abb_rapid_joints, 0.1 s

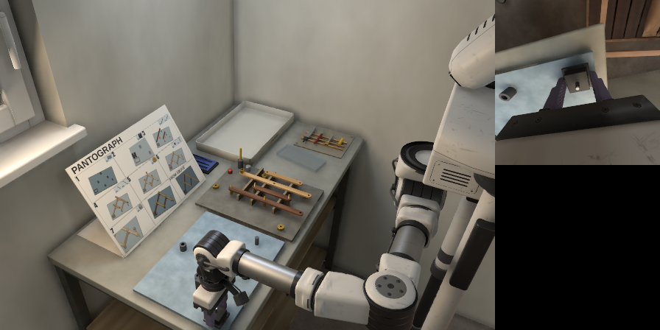R joints -97 92 95 100 89 84 -2, 589 381 33, 0 0 -100, 0 100 0, 46. Torso joints 600. Camera 227 890 928, 39 -71 -59, -87 -48 1
MoveAbsJ [-97.3,91.9,95.2,99.9,88.9,84.4,-2.4], vmax, fine, tool0;
g_MoveTo 45.6;
Set_torso [600.4];

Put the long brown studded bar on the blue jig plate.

MoveAbsJ [-97.4,93.1,93.7,100.4,87.5,85.6,-2.7], vmax, fine, tool0;
g_MoveTo 52.6;
Set_torso [598.5];
